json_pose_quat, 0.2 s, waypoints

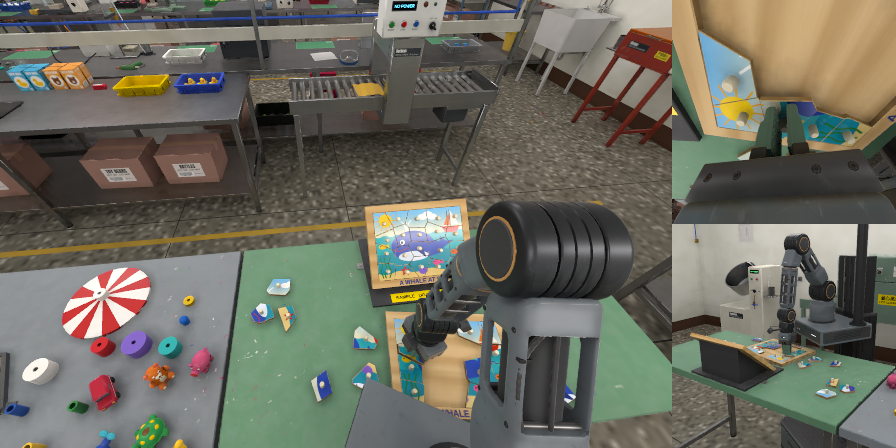R 321 100 39, 0 0 -100, -72 -70 0, 11. Base. Camera 14 197 775, 63 26 -74, 38 -92 0
{"arm": {"position": [0.321, 0.100, 0.039], "rotation": [0.002, -0.922, 0.388, 0.001], "gripper": 0.011}, "base": [0.000, 0.000, 0.000]}

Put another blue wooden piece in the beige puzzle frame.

{"arm": {"position": [0.321, 0.103, 0.034], "rotation": [0.002, -0.921, 0.389, 0.001], "gripper": 0.000}}
